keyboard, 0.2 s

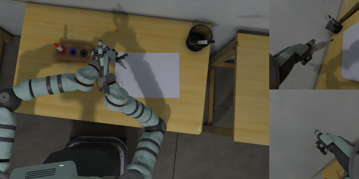R -177 1035 232, -87 -19 45, 44 11 89, 0, tips 46 84 65, 19 40 48, 4 38 45. L -90 1256 269, 16 88 44, -68 42 -60, 0, tips 54 -81 67, 19 -35 50, 4 -37 46. Base. Camera 1398, 0 100 9, 100 0 0

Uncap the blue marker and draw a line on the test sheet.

L> d10 f21 w4 i10 e9 j13
